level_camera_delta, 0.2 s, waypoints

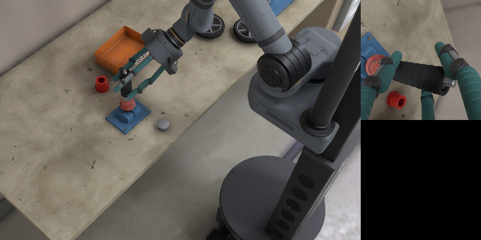R -123 1119 894, -71 59 -38, -22 -70 -68, 61. Base. Camera 2064, 3 82 57, 100 -4 0

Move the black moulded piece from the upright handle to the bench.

R501499500500499500475 B500500500
